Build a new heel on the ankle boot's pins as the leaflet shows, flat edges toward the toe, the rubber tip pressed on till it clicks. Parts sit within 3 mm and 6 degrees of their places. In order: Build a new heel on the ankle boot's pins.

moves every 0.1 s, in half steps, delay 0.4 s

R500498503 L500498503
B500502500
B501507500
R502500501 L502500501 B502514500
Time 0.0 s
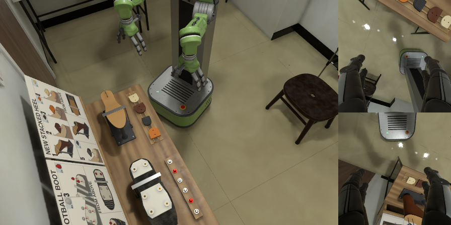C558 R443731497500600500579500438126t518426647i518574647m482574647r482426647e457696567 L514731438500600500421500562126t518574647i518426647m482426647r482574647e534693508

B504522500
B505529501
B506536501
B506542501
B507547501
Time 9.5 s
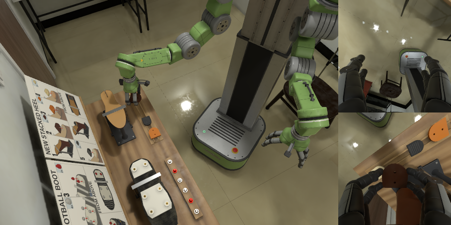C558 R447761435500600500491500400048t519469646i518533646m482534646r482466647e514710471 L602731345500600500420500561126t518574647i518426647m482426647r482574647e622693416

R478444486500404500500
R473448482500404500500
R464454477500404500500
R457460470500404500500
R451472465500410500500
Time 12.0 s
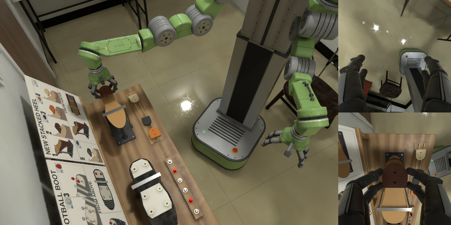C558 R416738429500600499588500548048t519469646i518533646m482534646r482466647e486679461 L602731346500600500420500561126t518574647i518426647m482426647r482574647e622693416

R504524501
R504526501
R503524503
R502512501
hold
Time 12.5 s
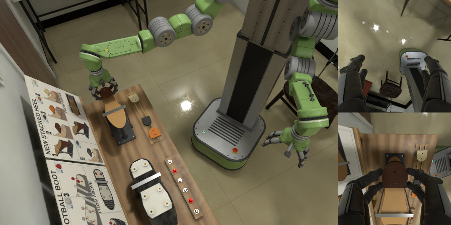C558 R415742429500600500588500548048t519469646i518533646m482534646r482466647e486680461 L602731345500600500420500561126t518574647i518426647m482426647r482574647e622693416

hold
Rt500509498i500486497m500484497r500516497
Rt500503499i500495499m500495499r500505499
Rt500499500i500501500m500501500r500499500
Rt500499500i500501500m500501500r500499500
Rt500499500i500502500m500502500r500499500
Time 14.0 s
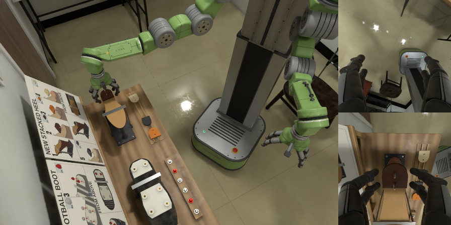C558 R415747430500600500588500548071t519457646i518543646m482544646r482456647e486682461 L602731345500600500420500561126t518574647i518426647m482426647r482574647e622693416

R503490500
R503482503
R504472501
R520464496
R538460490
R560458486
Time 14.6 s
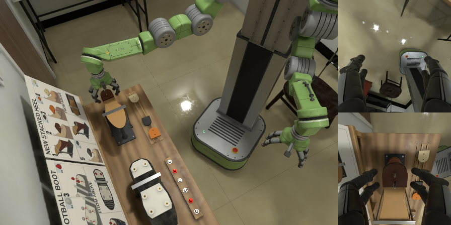C558 R415746429500600500588500548074t519455646i518545646m482545646r482455647e486681461 L602731345500600500420500561126t518574647i518426647m482426647r482574647e622693416

R578454483
R596458478
R609468476501502498500
R613488471
R611510470501504496500
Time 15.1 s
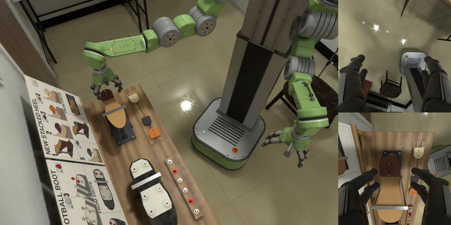C558 R421737428499600499588501548074t519455646i518545646m482545646r482455647e491681462 L602731345500600500420500561126t518574647i518426647m482426647r482574647e622693416

R603538468501504496500
R590560464503504497500
R577578461501504498500
R562586459500506497500
R551594457
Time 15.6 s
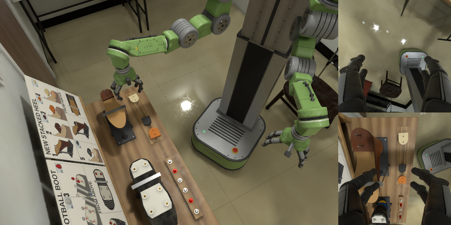C558 R448732421499600499589501546074t519455646i518545646m482545646r482455647e511686464 L603731345500600500420500561126t518574647i518426647m482426647r482574647e622693416

R542596455498504499500
R534598452497504500500e509534484
R527594451499504502500
R520582456
R516568464497502500500
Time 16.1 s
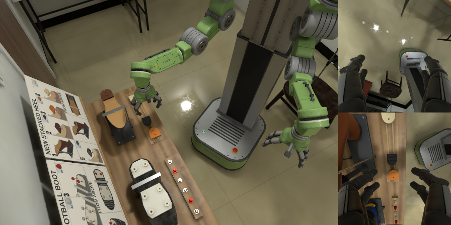C558 R466751411500600501590499543074t519455646i518545646m482545646r482455647e521698464 L602731345500600500420500561126t518574647i518426647m482426647r482574647e622693416

R511550472
R506536481
R502518491
hold
hold
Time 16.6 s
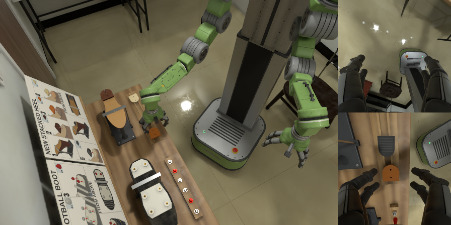C558 R472772400500600501591499541074t519455646i518545646m482545646r482455647e522705458 L602731345500600500420500561126t518574647i518426647m482426647r482574647e622693416

hold
hold
R491498498
R484498494500502500500
hold
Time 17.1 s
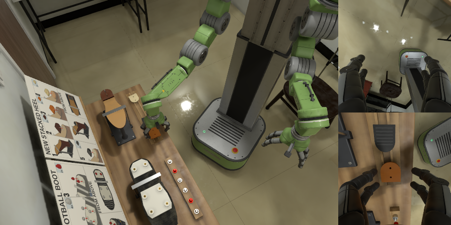C558 R474779397501600500592500540074t519455646i518545646m482545646r482455647e521706457 L603731345500600500420500561126t518574647i518426647m482426647r482574647e622693416

R496498499
hold
hold
R503510503t500503500i500497500m500497500r500503500
R502520501t500509500i500491500m500491500r500508500
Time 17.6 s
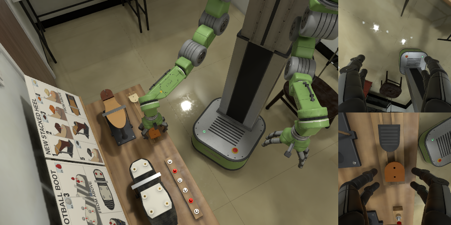C558 R471779396501600500592500539074t519455646i518545646m482545646r482455647e519705455 L602731345500600500420500561126t518574647i518426647m482426647r482574647e622693416

R502524501t500512500i500487500m500488500r500512500
R499518502t500512500i500488500m500488500r500512500
R500514503t500502500i500497500m500497500r500503500
R502510501t500506499i500490498m500490498r500510498
R502506501t500511497i500484496m500483496r500517496
R502502501t500514497i500481495m500479495r500521495
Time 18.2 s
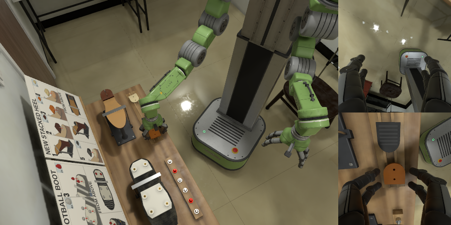C558 R471782396501600500592499539058t519463646i518538646m482538646r482462647e519706455 L603731345500600500420500561126t518574647i518426647m482426647r482574647e622693416

hold
Ri500483496
R502498501
R500494503
R496484507
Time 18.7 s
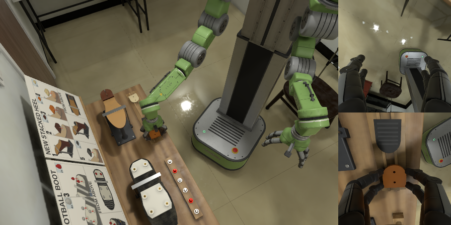C558 R471785396501600500592500539043t519470646i518530645m482532646r482468646e519707454 L603731345500600500420500561126t518574647i518426647m482426647r482574647e622693416

R492474515
R488462526
R481452537
R478438547
R475426553502498501500
R474418557
R473414558
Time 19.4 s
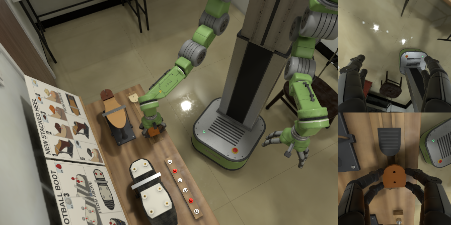C558 R470780398500600500592500539043t519470646i518529645m482532646r482468646e519706457 L602731345500600500420500561126t518574647i518426647m482426647r482574647e622693416

R471412557501498498500
R468410555501496498500
R464414553
R454416550503496500500
R439426545
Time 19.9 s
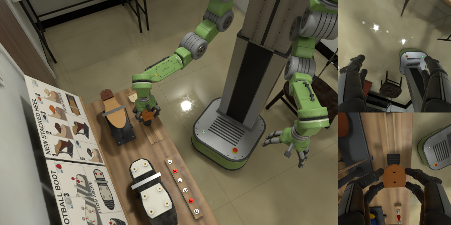C558 R463762411499600499592501540043t519470646i518529645m482532646r482468646e520702464 L602731345500600500420500561126t518574647i518426647m482426647r482574647e622693416

R425436538501498498500
R410456530501498498500
R401476522
R399492515502498501500
R403502511500498503500
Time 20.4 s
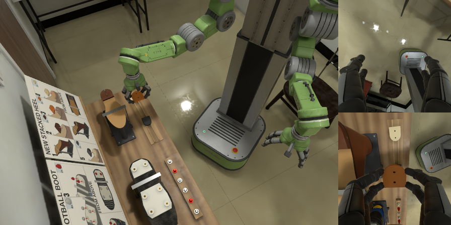C558 R452740424499600499590501543043t519470646i518529645m482532646r482468646e515692467 L603731345500600500420500561126t518574647i518426647m482426647r482574647e622693416

R418508508
R434510506
R452510503
R469510502
R486506501
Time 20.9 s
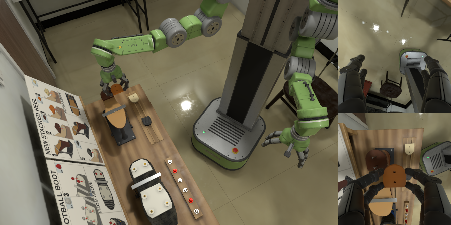C558 R427735429501600501590499545043t519470646i518529645m482532646r482468646e495682463 L602731345500600500420500561126t518574647i518426647m482426647r482574647e622693416

R497502500
hold
hold
hold
hold
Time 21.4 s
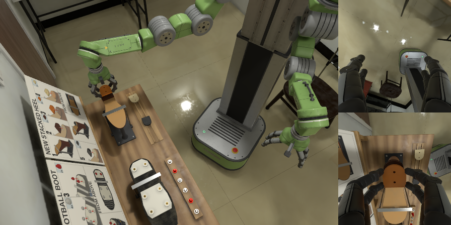C558 R415738430501600500590499544043t519470646i518529645m482532646r482468646e486679461 L602731345500600500420500561126t518574647i518426647m482426647r482574647e622693416

R503498500
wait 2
R503500500
R504504498
R504508498
R504510501
R503514503
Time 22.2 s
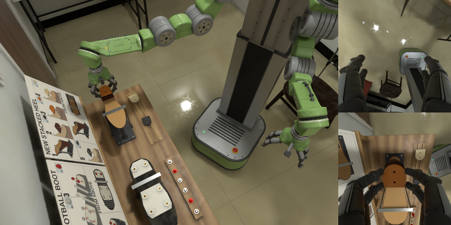C558 R415738430500600500590500545043t519470646i518529645m482532646r482468646e486679461 L602731345500600500420500561126t518574647i518426647m482426647r482574647e622693416

R502518501e497502500
R502522501e498502499
R503518500
R504512501
hold
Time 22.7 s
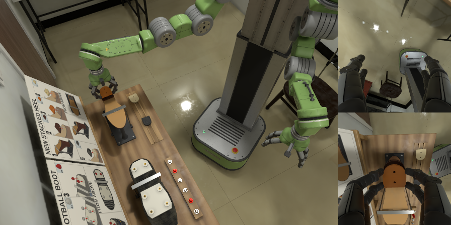C558 R416740429500600500590500544043t519470646i518529645m482531646r482468646e486681461 L602731345500600500420500561126t518574647i518426647m482426647r482574647e622693416

hold
hold
R503500503t500506498i500492498m500490498r500510498
R503496503t500499500i500499500m500499500r500500501
R502494501i500501500m500501500r500499500
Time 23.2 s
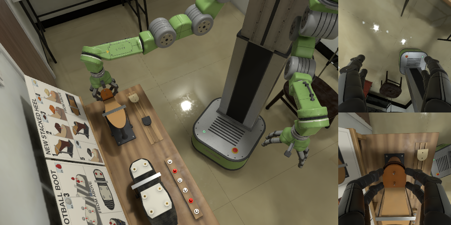C558 R415744429500600500590500544043t519470646i518529645m482531646r482468646e486681461 L602731346500600500420500561126t518574647i518426647m482426647r482574647e622693416

R502490501t500499500i500501500m500502500r500499500
R503480500t500499500i500502500m500502500r500499499
R506472502500502500500t500498500i500503500m500502500r500498500
R513466509500512500500t500491500i500509500m500508500r500492500
R525466520500526500500t500490500i500510500m500508500r500492500
R537468530500548500500i500508501
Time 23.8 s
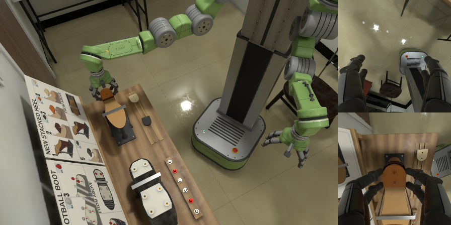C558 R415743429500600500590500545047t519468646i518531646m482534646r482466647e486681461 L602731345500600500420500561126t518574647i518426647m482426647r482574647e622693416

R546476538498566499500
R554490542498584499500
R555506543501594498500i500501500
R551522542503600497500
R545534537500602497500
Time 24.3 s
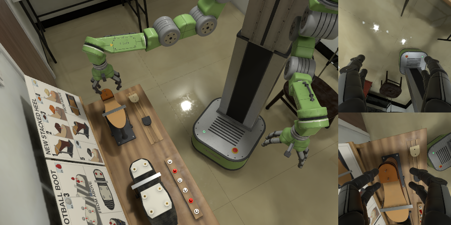C558 R421735434499600500598501521068t519458646i518542646m482541646r482458646e491681464 L602731345500600500420500561126t518574647i518426647m482426647r482574647e622693416

R539544531500602497500
R533550526500600497500
R527552524501600498500
R524554521500600500500
R521554518500600500500
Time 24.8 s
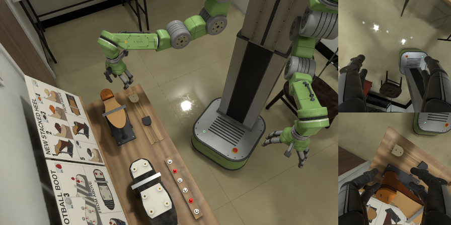C558 R433739444499600499581500441070t519457646i518543646m482542646r482457646e502693471 L602731345500600500420500561126t518574647i518426647m482426647r482574647e622693416

R521558516500600500500
R518560513500600500500e521534510
R517564514498600499500
R515566513498596499500
R514566512500590500500
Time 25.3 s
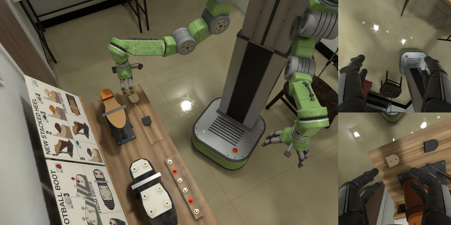C558 R439753449500600500505500400070t519457646i518543646m482542646r482457646e510706475 L602731345500600500420500561126t518574647i518426647m482426647r482574647e622693416

R511560509502578501500
R508554507500562503500
R505542504499540502500
R505532504499522502500
R503516503499510502500
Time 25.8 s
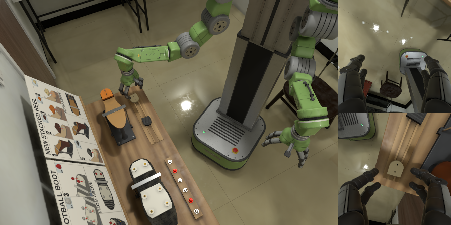C558 R443770452501600500429501430070t519457646i518543646m482542646r482457646e514715477 L602731345500600500420500561126t518574647i518426647m482426647r482574647e622693416

hold
hold
R493498496
R485496492
R487496494
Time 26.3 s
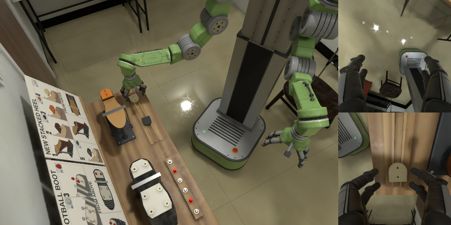C558 R443779453500600500413500452070t519457646i518543646m482542646r482457646e516718478 L602731345500600500420500561126t518574647i518426647m482426647r482574647e622693416

R494498498500500500500
hold
hold
R503508503t499503500i500497500m500497500r500503500
R502518501t499509500i500491500m500491500r500509500
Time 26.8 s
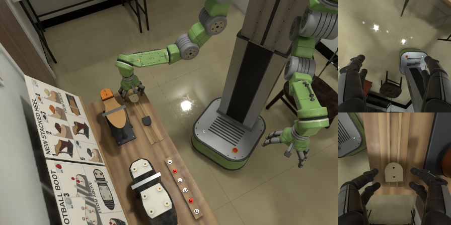C558 R441779452500600500413500451070t519457646i518543646m482542646r482457646e514717477 L602731345500600500420500561126t518574647i518426647m482426647r482574647e622693416

R502524501t500512500i500488500m500488500r500512500
R500520500t500512500i500488500m500488500r500512500
R502514501t500502500i500497500m500497500r500503500
R502508501t500506499i500490498m500491498r500510498
R502506501t500510497i500484496m500483496r500517496
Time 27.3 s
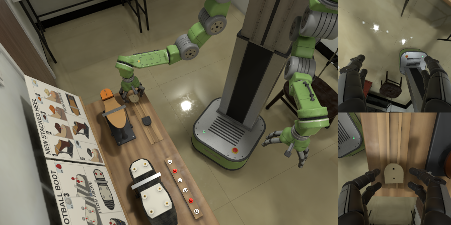C558 R441781452500600500413500451058t518463646i518538647m482537646r482463646e514718477 L602731345500600500420500561126t518574647i518426647m482426647r482574647e622693416

Rt500513497i500481495m500480495r500520495
Ri500483495r500520495
hold
R502498501
R502494501500498500500
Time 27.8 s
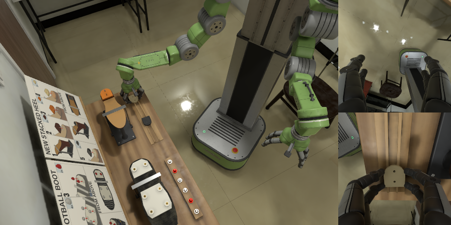C558 R441784452500600500413500451039t518472646i518527646m482529646r482470646e513718477 L602731345500600500420500561126t518574647i518426647m482426647r482574647e622693416

R502484501500494500500
R500472500500488500500
R501460498500474500500
R500452497500458500500
R498442496500440500500
R497434495500426500500
R495430493500414500500
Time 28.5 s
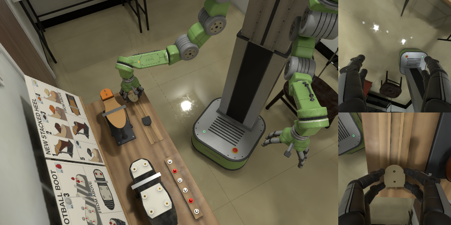C558 R440781451500600500416500446039t518472646i518527646m482529646r482470646e514718477 L602731345500600500420500561126t518574647i518426647m482426647r482574647e622693416

R492430493501406498500
R492432493501404498500
R492434491501404498500
R491438489500404500500
R488438487500402500500
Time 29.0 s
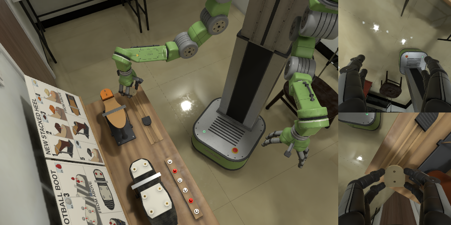C558 R439765450499600499463499407039t518472646i518527646m482529646r482470646e512714476 L602731345500600500420500561126t518574647i518426647m482426647r482574647e622693416

R485440484500402500500
R482442481500402500500
R477446480500404500500
R473448476501404498500
R464452471500404500500
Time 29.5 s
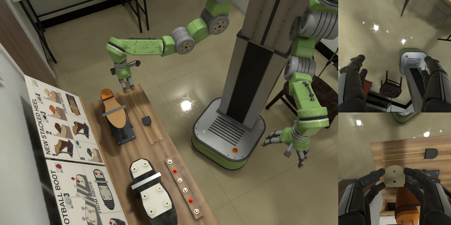C558 R437749447500600500546500411039t518472646i518527646m482529646r482470646e508704474 L602731345500600500420500561126t518574647i518426647m482426647r482574647e622693416

R458460466500404500500
R454476462499408502500e457444473 Le498502499
R451488459499414502500
R455502463499430502500
R463512470500446503500
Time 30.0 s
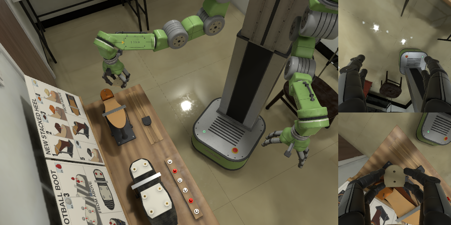C558 R429736441501600500597499477039t518472646i518527646m482529646r482470646e500691469 L602731345500600500420500561126t518574647i518426647m482426647r482574647e622693416

R473516476499464504500
R482514484497480503500
R492508493
R498502499
R503500500
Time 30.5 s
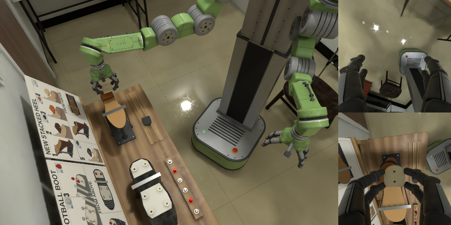C558 R417736431501600501592499539039t518472646i518527646m482529646r482470646e488679462 L602731345500600500420500561126t518574647i518426647m482426647r482574647e622693416

hold
hold
hold
R503502500500498500500
R503506500
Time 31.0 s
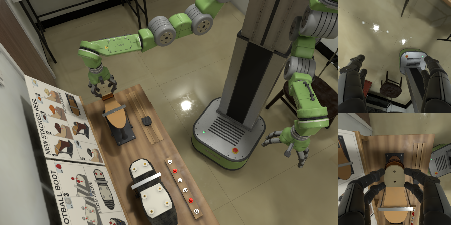C558 R415738429500600500590500544039t518472646i518527646m482529646r482470646e486679461 L602731346500600500420500561126t518574647i518426647m482426647r482574647e622693416

R504508498
R503510500
R502514501
R503518503
R503512500
R503504500
